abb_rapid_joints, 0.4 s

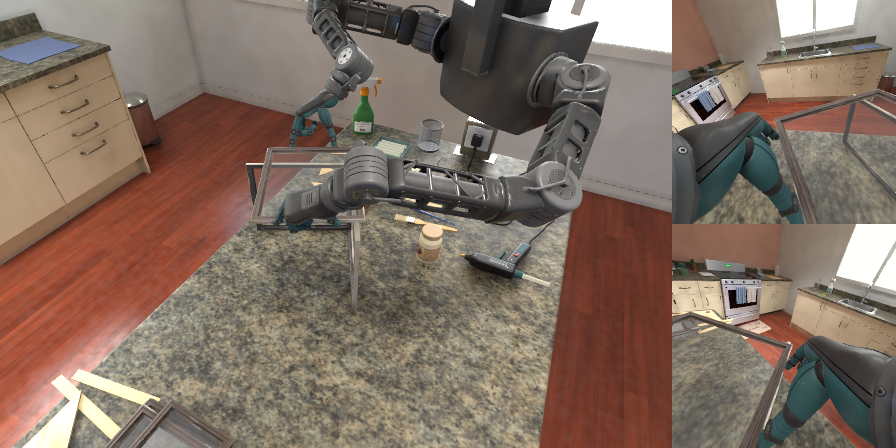R joints 105 46 -103 124 -127 79 -57, 529 -114 276, 22 31 -92, 85 -53 2, 67, tips 17 -12 123, 16 96 126, 6 44 75, -10 40 67. L joints 72 31 -54 66 86 -70 3, 683 138 275, -20 -33 -92, -86 51 0, 75, tips 10 13 121, 15 -110 122, 6 -44 75, -10 -41 66. Torso joints 472. Base. Camera 969 700 834, -40 -63 -67, -85 53 0
T_ROB_R: MoveAbsJ [104.6,46.4,-103.0,124.4,-126.8,79.3,-56.7], vmax, fine, tool0;
T_ROB_R: g_MoveTo 67.3;
T_ROB_R: Set_thumb [16.6,-12.3,122.8];
T_ROB_R: Set_index [15.6,96.2,125.9];
T_ROB_R: Set_middle [5.9,43.9,74.6];
T_ROB_R: Set_ring [-10.2,40.2,66.5];
T_ROB_L: MoveAbsJ [71.7,31.0,-53.7,66.2,86.1,-70.2,2.8], vmax, fine, tool0;
T_ROB_L: g_MoveTo 75.0;
T_ROB_L: Set_thumb [9.7,13.2,121.5];
T_ROB_L: Set_index [14.5,-109.7,121.9];
T_ROB_L: Set_middle [5.9,-43.8,74.6];
T_ROB_L: Set_ring [-9.7,-40.6,65.9];
Set_torso [472.4];
Set_base [0.0,0.0,0.0];

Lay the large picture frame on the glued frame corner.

T_ROB_R: MoveAbsJ [102.3,45.3,-104.1,123.0,-129.8,78.3,-54.6], vmax, fine, tool0;
T_ROB_R: g_MoveTo 52.2;
T_ROB_R: Set_thumb [29.7,-6.2,123.8];
T_ROB_R: Set_index [16.8,94.9,126.3];
T_ROB_R: Set_middle [5.9,43.9,74.5];
T_ROB_R: Set_ring [-10.2,40.2,66.4];
T_ROB_L: MoveAbsJ [70.1,29.8,-53.7,64.6,86.1,-68.5,0.8], vmax, fine, tool0;
T_ROB_L: g_MoveTo 74.3;
T_ROB_L: Set_thumb [17.7,13.3,122.5];
T_ROB_L: Set_index [20.6,-110.4,122.0];
T_ROB_L: Set_middle [5.9,-43.8,74.5];
T_ROB_L: Set_ring [-9.7,-40.6,65.8];
